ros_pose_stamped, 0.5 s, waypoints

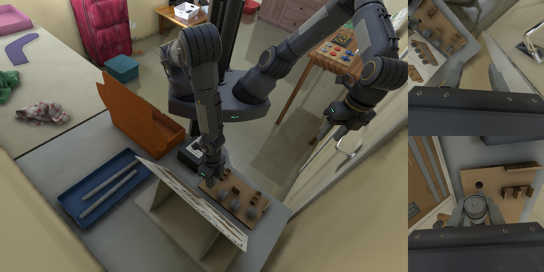R 429 -50 73, 13 15 -98, -72 70 1, 38. L 461 252 403, 0 0 -100, 0 100 0, 46. Base. Camera 857 -229 868, -63 16 -76, 9 99 13
right_pose: {position: {x: 0.4292, y: -0.0500, z: 0.0725}, orientation: {x: -0.386, y: 0.917, z: 0.044, w: 0.088}}
right_gripper: {position: 0.0378}
left_pose: {position: {x: 0.4613, y: 0.2519, z: 0.4026}, orientation: {x: 0.000, y: 1.000, z: -0.001, w: 0.000}}
left_gripper: {position: 0.0464}
base: {forward: 0.0000, left: 0.0000, turn_left: 0.000}

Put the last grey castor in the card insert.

right_pose: {position: {x: 0.4300, y: -0.0505, z: 0.0566}, orientation: {x: -0.386, y: 0.917, z: 0.040, w: 0.088}}
right_gripper: {position: 0.0000}
left_pose: {position: {x: 0.4614, y: 0.2514, z: 0.4026}, orientation: {x: 0.000, y: 1.000, z: 0.000, w: 0.000}}
base: {forward: 0.0001, left: -0.0002, turn_left: 0.000}
